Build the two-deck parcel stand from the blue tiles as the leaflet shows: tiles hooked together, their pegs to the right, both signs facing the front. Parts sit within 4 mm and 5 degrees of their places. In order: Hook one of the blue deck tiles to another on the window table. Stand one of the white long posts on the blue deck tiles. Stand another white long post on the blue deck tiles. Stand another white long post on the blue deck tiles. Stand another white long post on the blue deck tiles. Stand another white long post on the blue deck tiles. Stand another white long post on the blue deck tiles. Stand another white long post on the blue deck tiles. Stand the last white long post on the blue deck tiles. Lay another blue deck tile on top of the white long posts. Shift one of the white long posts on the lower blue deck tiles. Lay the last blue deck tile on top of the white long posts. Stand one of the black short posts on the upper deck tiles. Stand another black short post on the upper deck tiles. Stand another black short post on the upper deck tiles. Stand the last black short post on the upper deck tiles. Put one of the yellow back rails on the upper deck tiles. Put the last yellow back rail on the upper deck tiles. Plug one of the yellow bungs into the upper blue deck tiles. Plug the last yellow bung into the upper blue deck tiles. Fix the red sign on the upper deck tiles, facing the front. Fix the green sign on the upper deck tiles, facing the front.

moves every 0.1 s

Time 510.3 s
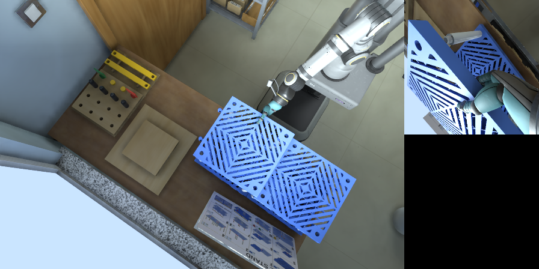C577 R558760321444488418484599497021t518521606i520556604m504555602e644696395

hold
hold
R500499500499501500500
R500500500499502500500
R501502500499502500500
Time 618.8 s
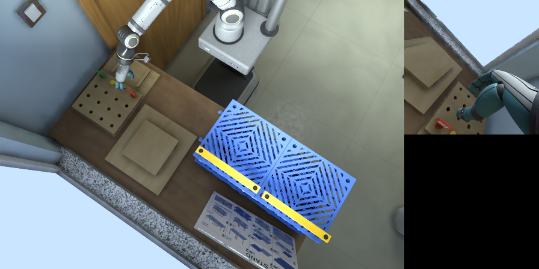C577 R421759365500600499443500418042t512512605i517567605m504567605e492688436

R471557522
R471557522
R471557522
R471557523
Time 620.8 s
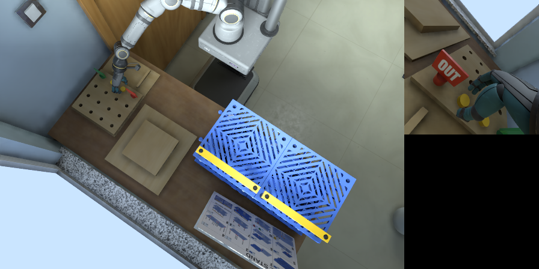C577 R399807381500600500444500417042t512512605i517567605m504567605e468721441

hold
R499508499t500503500i500497500m500498500
R499514498t500508500i500492500m500492500
R499514498t500512500i500488500m500488500
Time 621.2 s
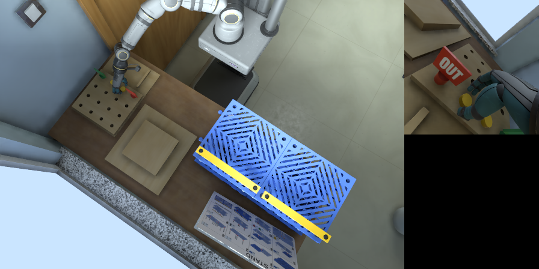C577 R399810381501600500444500417033t512516605i517562605m504562605e468722441

R499508499t500509500i500491500m500491500
Rt501510498i500494499m500497499
Rt502525491i500485495m500493497
Rt504535484i499478491m500489496
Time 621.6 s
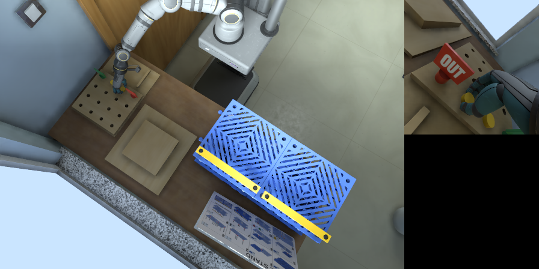C577 R399811381501600500444500417018t513525604i518555605m503556604e468724440

Rt504534484i499477490m500488496
R500501500t504532485
R500499500t503530486i501479491m501490496
R500488500t502525489i496486494m501491496
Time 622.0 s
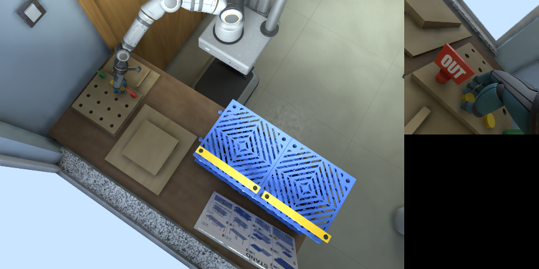C577 R399811381501600500444500417014t512526604i521550604m503556605e468724440

R500474500t502518494i495494498m501494498
R500455500t502509497i497498499m501496498
R504442498t503507498i497497499m501496499e513466506
R513438494500498500500t503503499i498498499
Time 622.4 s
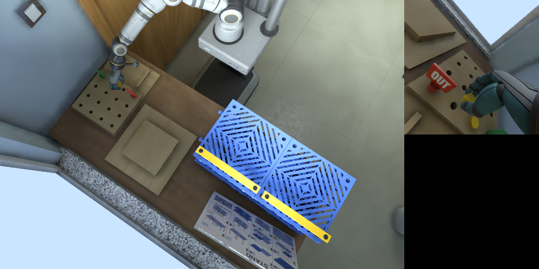C577 R399798381500600500444500417016t513526604i518553605m503557605e470716441

R525441489500497500500t502506499i499496499m501494498
R539451483500495500500t501512497i499492498m501493498
R550462478500494500500t501519493i499489496m501492496
R557470475500492499500t501522491i499488495m501491496
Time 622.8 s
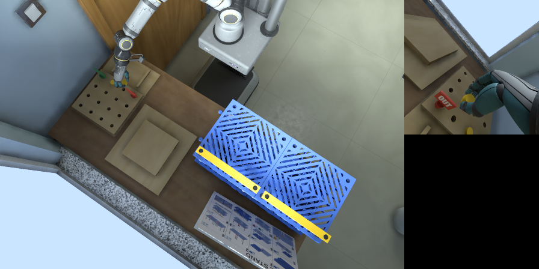C577 R413779375499600500449500414016t514525604i518552604m503556605e479701443

R559474474500492499500t501521492i499489496
R559475474500492499500t501520493
R560476474500492499500
R560476474500492499500
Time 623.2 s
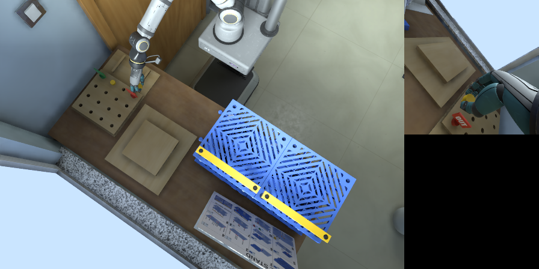C577 R434770366500600500457500410015t513526604i517552604m503556604e489690442

R560476474500492499500t501518493i499490497
R559476474500492500500t501517494i500491497m500492497
R559475474500492500500t501516494i500492497
R559476474500492499500t500515495
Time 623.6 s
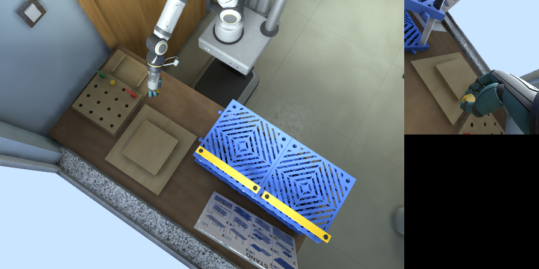C577 R455762357499600500466500406015t514526604i518552604m503556604e501682440

R559476474500492499500
R559477474500492499500i499493498
R559477474500492499500
R560480474500492499500m501492497
